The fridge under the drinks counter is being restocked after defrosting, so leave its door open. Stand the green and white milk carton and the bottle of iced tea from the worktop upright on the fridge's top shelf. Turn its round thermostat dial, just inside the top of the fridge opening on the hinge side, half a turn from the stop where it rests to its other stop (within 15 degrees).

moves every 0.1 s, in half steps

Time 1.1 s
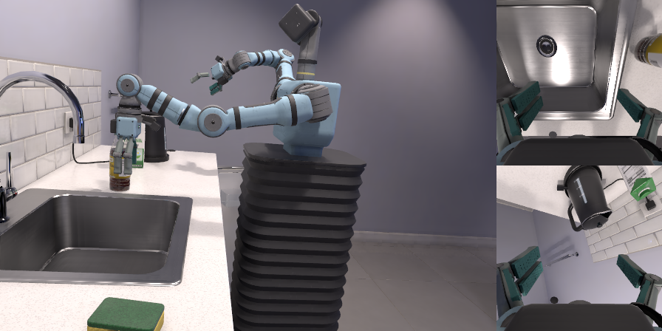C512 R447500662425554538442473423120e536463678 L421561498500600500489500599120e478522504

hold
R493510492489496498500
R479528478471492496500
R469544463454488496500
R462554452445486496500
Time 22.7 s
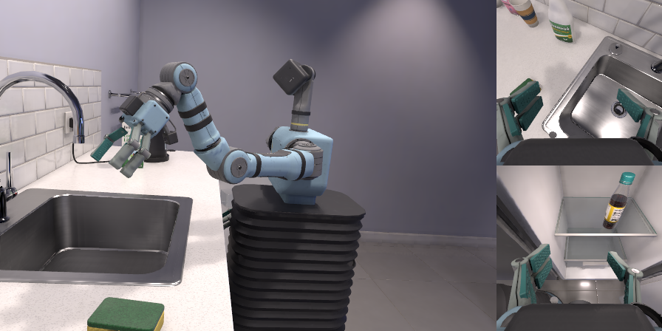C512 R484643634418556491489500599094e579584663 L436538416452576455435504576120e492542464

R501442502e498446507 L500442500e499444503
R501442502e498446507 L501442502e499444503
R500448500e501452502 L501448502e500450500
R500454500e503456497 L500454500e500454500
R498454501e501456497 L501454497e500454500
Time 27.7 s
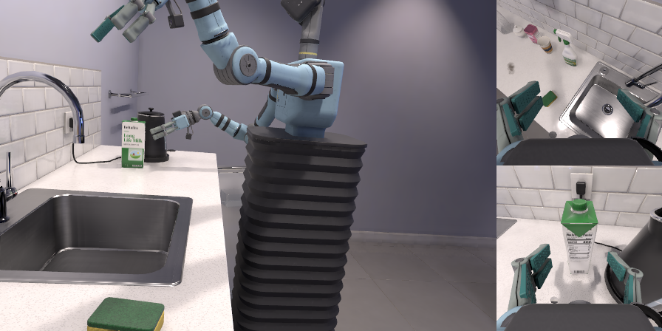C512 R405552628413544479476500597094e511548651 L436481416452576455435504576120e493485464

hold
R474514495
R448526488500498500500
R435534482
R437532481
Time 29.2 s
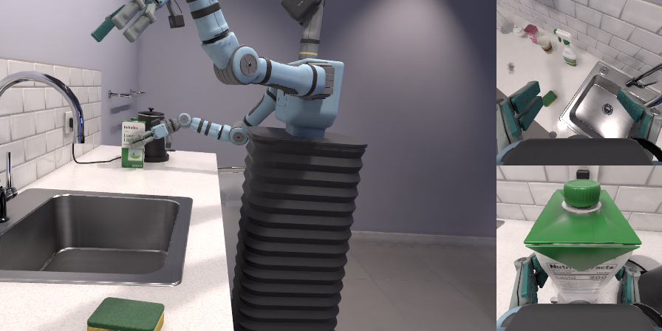C512 R385562623413544478475500597084e495545635 L437481416452576455435504576120e493485464

R500500500500500500460
R500500500500500500460
R500500500500500500490
R500498500500500500490
R500490500500500500490
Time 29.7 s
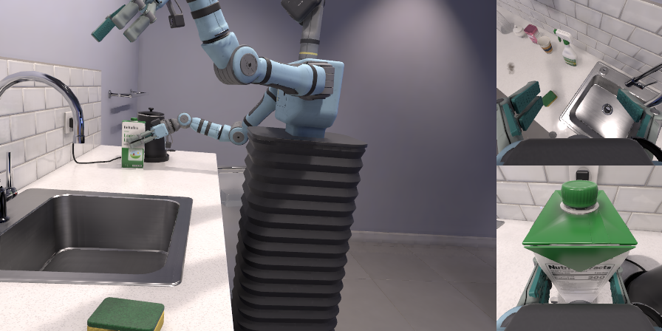C512 R385562623413544478475500597059e495545635 L437481416452576455435504576120e493485464

R500480500
R500464500
R502456499
R504460499
hold
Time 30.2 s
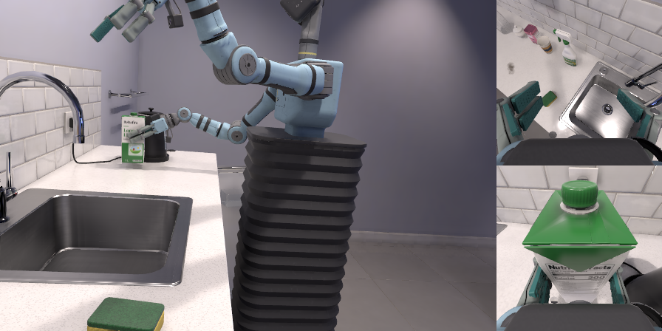C512 R385556623413545478475500597059e494544636 L436481416453576455435504576120e493485464

hold
R503494501
R506494500499498503500
R531492497499488503500
R559488492501478502500
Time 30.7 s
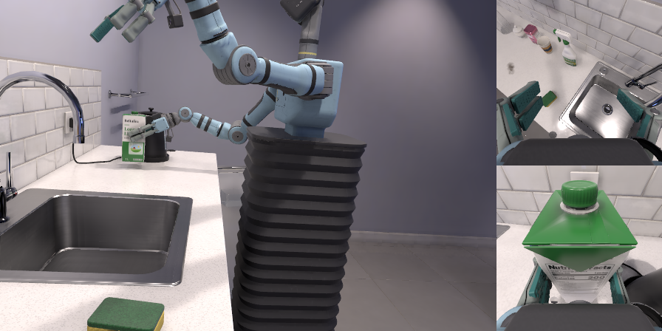C512 R386556623413543475473500596059e495545638 L436481416453576455435504576120e493485464

R582488490501468502500
R590488489501462502500
R594490487501460502500
R595492485500458500500
R595492485500458500500
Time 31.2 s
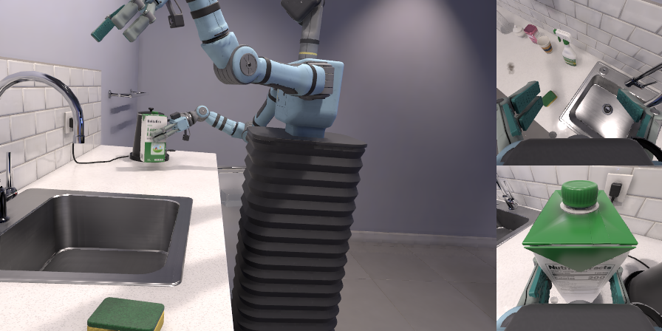C512 R409554620425543450445500583059e510544655 L436481416452576455435504576120e493485464

R597492486500458500500
R597492486500460500500
R599492485500460500500
R601492485502460499500
R602492486502460499500
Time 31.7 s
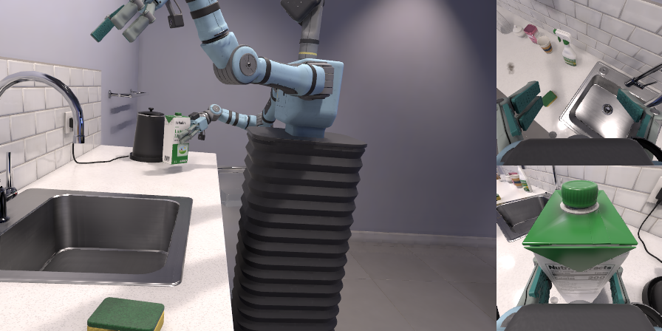C512 R434552617446543427420499559059e523534672 L436481416452576455435504576120e493485464

R606494485499458498500
R604494486499458498500
R605496488499458498500
R607498489499458496500
R613500488498458494500
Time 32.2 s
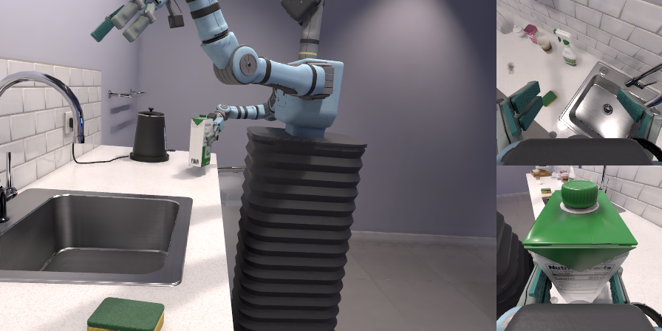C512 R460552613475543413404501528059e530519683 L436481416452576455435504576120e493485464

R614504490498460494500
R613514493498462494500
R613526497498464494500
R600548504499472496500
R582568511499484498500
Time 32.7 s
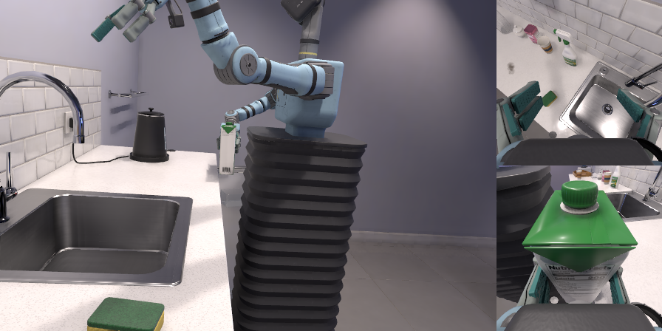C512 R487558612503541409400504499059e534508688 L436481416452576455435504576120e493485464

R560588516501496502500
R543600516504506505500
R527606513504512505500
R515606511505516502500
R507602508505516502500
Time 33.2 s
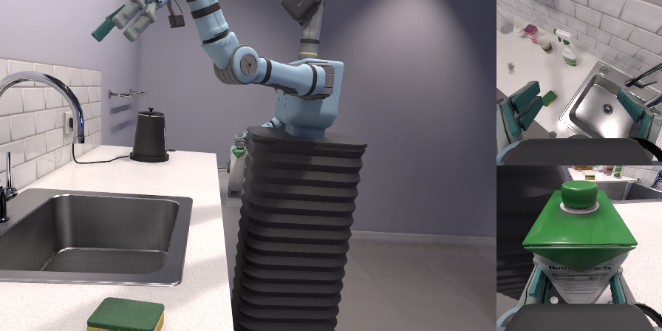C512 R497584615496541409400500504059e550529676 L437481416452576455435504576120e493485464

R502598506504516500500
R500582504504514500500
R497570503504512500500
R497540503504508500500
hold
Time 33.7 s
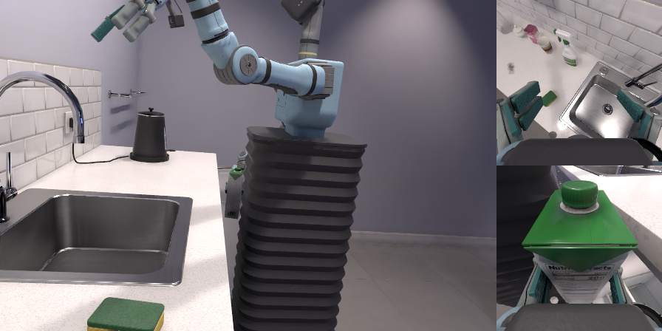C512 R496604616486542411401499515059e552543663 L436481416452576455435504576120e493485464

R503498501
hold
hold
R500496500
R500498500 L502502499
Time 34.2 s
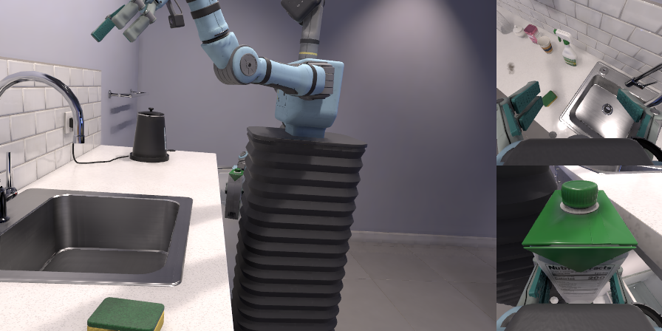C512 R496604616486544411401499516059e552542664 L436481416452576455435504576120e493485464

R500506500e501508502 L502510499e500510500
R500518500e501520504 L502522499e500522500
R500532500e502534506 L502534499e499534503
R500540500e501542504 L500542500e498542501
R501548502e499548498 L500552500e502552499
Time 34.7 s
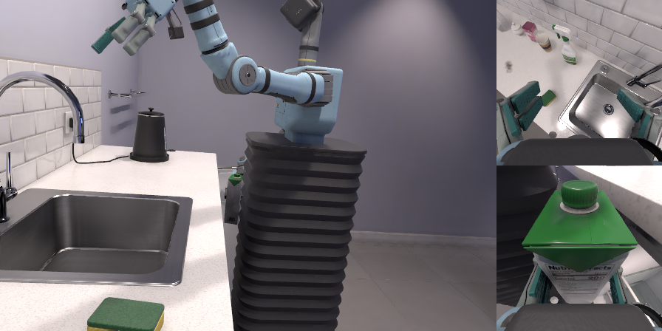C512 R496611616486544411401499516059e552549663 L437487416453576455435504576120e493492464

R501550502e497548497 L502554499e503554497
R501548502e499546498 L501552497e501552497
R502542499e501544502 L501546497e500544500
R502542499e501544502 L502544499e500544500
R500538500e501540504 L502540499e500542500
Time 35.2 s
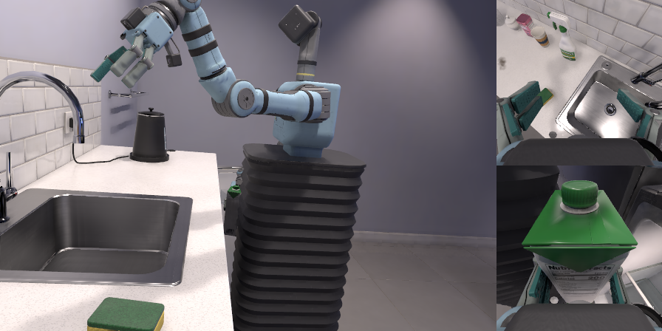C512 R496624616486544411401499516059e552562662 L436501416452576455435504576120e493505463

R500538500e501540502 L502542499e500542500
R500536500e501538504 L502540499e500540500
R500538500e501540502 L502542499e500542500
R501538502e501540504 L502540499e500540500
R501538502e501540504 L502540499e500540500
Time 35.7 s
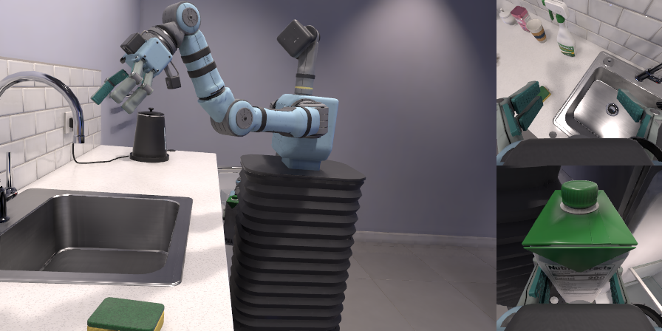C512 R496635616486543411401499516059e552572662 L436511416452576455435504576120e493516463

R501538502e501540504 L502540499e500540500
R500538500e501540504 L502540499e500542500
R502540499e501542504 L502542499e500542500
R502540499e501542504 L502544499e500544500
R500542500e501542502 L500546500e500546500
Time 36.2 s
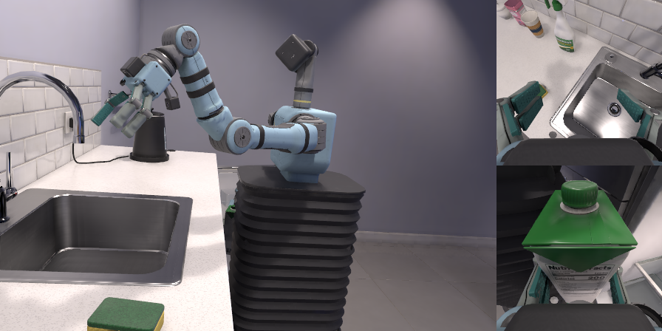C512 R496646616486543411401499516059e552584663 L437522416452576455435504576120e493527463

R500540500e501540502 L500542500e500542500
R501534502e502538506 L502538499e498538501
R501522502e505528513 L502526499e497526503
R501512502 L502514499
R502502499
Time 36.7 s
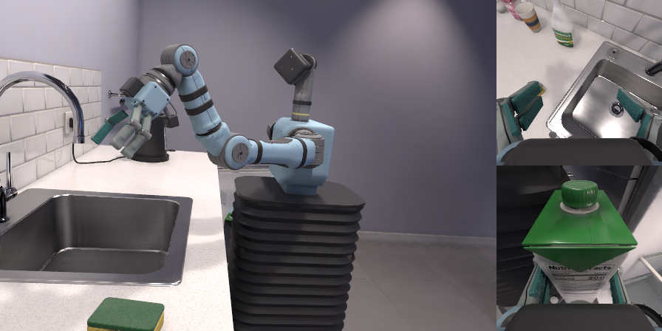C512 R496654616486544411401499516059e552592664 L436530416453576455435504576120e492535464

hold
hold
hold
hold
R467496504500512500500
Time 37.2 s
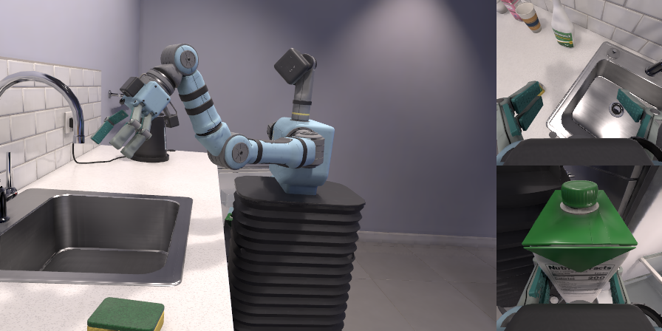C512 R496654616486544411401499516059e552592664 L436530416452576455435504576120e493535464

R430496508500524500500
R402496512500534500500
R392496514500538500500
R387496513500540500500
R385496514500542500500
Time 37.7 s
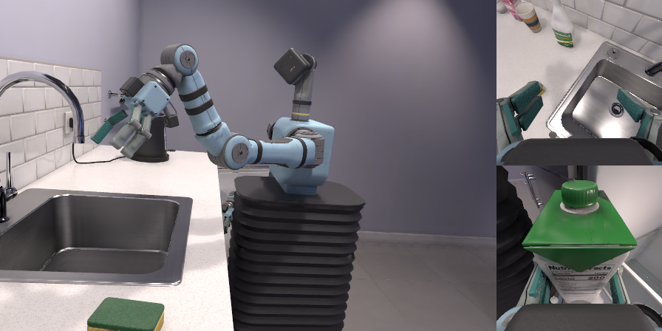C512 R473654619463543418409500542059e545596661 L436530416452576455435504576120e493535464

R387496513501542502500
R389498513501542502500
R390500510501542502500
R390502510499542503500
R390504510499542503500
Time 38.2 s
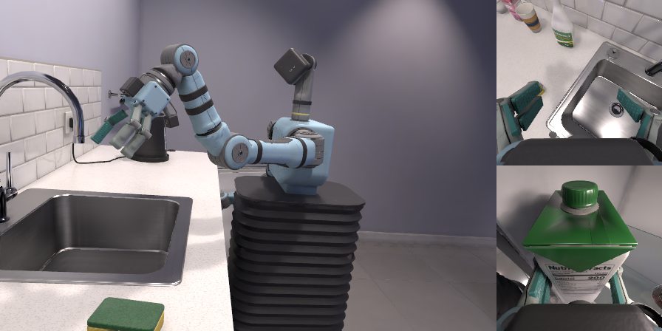C512 R444655621436542436429500571059e534602652 L436530416452576455435504576120e493535464

R397506510500542500500
R400508508499542498500
R410510507500538500500
R423512506502532499500
R433510504501530497500
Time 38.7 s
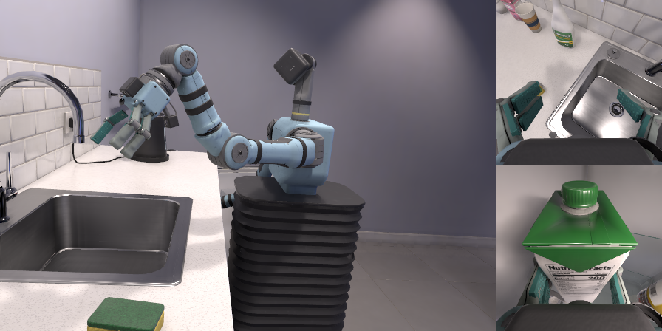C512 R419658622418542460456500590059e519605639 L436530416453576455435504576120e493535464

R448508503501524497500
R462506502501520497500
R477502502
hold
hold
